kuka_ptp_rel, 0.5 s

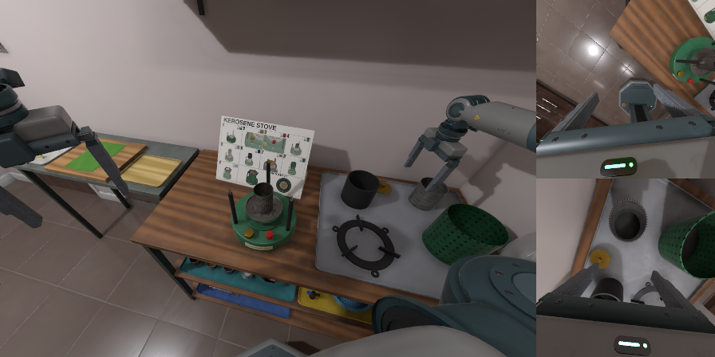R joints 68 91 -74 81 -88 84 -81, 423 -756 179, 0 1 -100, -95 32 1, 122. L joints 107 45 -81 120 -69 101 -91, 483 204 396, 0 0 -100, 20 -98 0, 128. Torso joints 780. Base. Camera 130 -33 689, 67 -27 -70, -37 -93 0

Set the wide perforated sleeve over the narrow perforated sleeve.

R: PTP_REL {A1 -2.86, A2 -3.88, A3 0.25, A4 -19.79, A5 2.12, A6 -2.05, A7 -16.34}
L: PTP_REL {A1 -0.01, A2 0.08, A3 0.01, A4 0.02, A5 -0.01, A6 0.00, A7 -0.05}
